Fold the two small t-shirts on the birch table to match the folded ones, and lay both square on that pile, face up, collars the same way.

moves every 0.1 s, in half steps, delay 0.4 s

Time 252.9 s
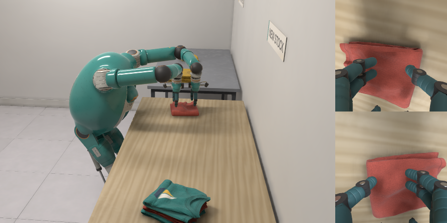C523 R515716799499598518497482598048t500467645i512532647m488532647e495645719 L544716800499598517504517402048t500533646i512468647m488468647e523652863

hold
hold
R502506500 L500506498
R502512500 L500512498
R502516500 L501516496
R501518498 L501518494
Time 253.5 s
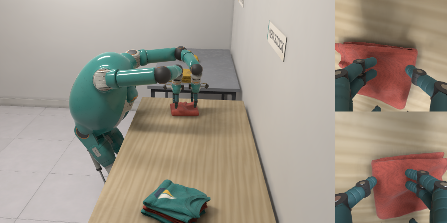C523 R515717797499598518497482598048t500467645i512532647m488532647e495646716 L545717798499598517504517402048t500533646i512468647m488468647e524653860

R501520496500498498500 L501520494
R502520493 L502520491
R502518493 L501520487500502500500
R504518491498500500500 L501520485
R503516485 L502516483
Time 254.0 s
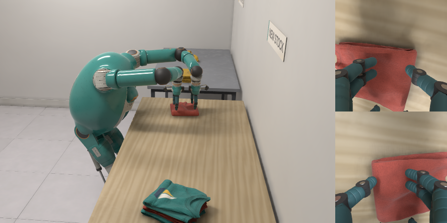C523 R516721796499598518496482598048t500467645i512532647m488532647e495648716 L544721797499598517504517402048t500533646i512468647m488468647e524655859

R502512481 L502512481
R500510484 L500512484
R499510488 L499512488
R501510494 L501512494
R500510498 L501510498
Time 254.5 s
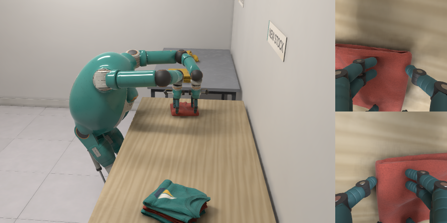C523 R516726793500599517495483598048t500467645i512532647m488532647e495651714 L545726793499598517503517402048t500533646i512468647m488468647e525658854

R500508500 L500506500
hold
hold
hold
L500502500
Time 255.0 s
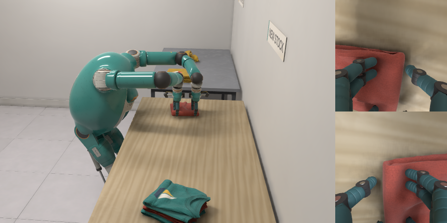C523 R516728791500599517496483598048t500467645i512532647m488532647e494652712 L545729791499598517503517402048t500533646i512468647m488468647e525660853

R500504500 L500504500
R500506502 L500506500
R500508502 L500506502
R500506500 L500506502
R500506500 L500506502
R500506500 L500506500
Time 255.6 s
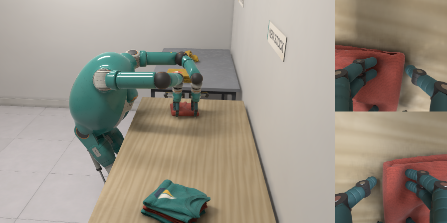C523 R516729791500599517496483598048t500467645i512532647m488532647e494652713 L545730791499598517503517402048t500533646i512468647m488468647e525660853

R499506502 L500506500
R500506502 L500506502
R500506502 L500508502
R500506500 L500508502
hold
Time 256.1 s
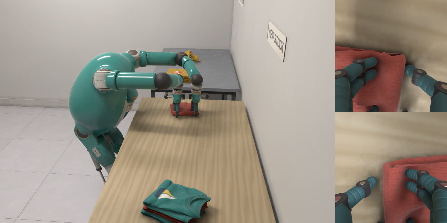C523 R516731791500599517496483598048t500467645i512532647m488532647e495653713 L545731791499598517503517402048t500533646i512468647m488468647e525661853

R500506500
Ri500501500
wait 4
Rt500499501
Rt500504501i500495500m500495500 Lt500496500i500505500m500505500
hold
Rt500505500i500495500m500495500 Lt500496500i500505500m500505500
Rt500506500i500495500m500495500 Lt500496500i500505500m500505500
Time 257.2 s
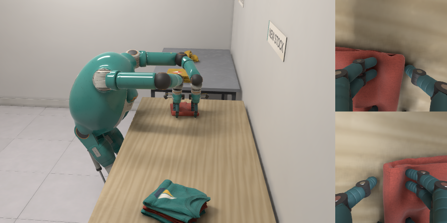C523 R516731791500599516496484599048t500467645i512532647m488532647e495654713 L545732791500599516503516401047t500532645i512468647m488468647e525661853

Rt500506500i500495500m500495500 Lt500496500i500505500m500505500
Rt500505500i500495500m500495500 Lt500496500i500505500m500505500
Rt500506500i500495500m500495500 Lt500496500i500505500m500505500
Rt500505500i500495500m500495500 Lt500496501i500506500m500505500
Rt500505500i500494500m500494500 Lt500496501i500506500m500506500
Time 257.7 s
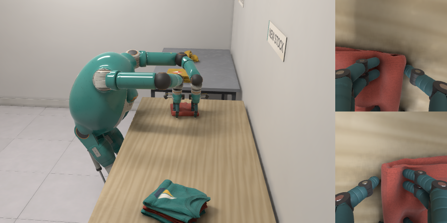C523 R516731792500599516496484599037t500473646i512526647m488526647e495654713 L545732791500599516503516401037t500529645i512474647m488474647e525661853

R500506500t500505500i500494500m500494500 Lt500496500i500506499m500506499
Rt500505500i500494500m500494500 Lt500494500i500506500m500506500
Rt500505500i500493500m500494500 L500506500t500494500i500506500m500506500
Rt500506500i500493499m500493499 L500506500t500495500i500506500m500506500
R499508496t500506500i500492499m500493499 Lt500494499i500507499m500507499
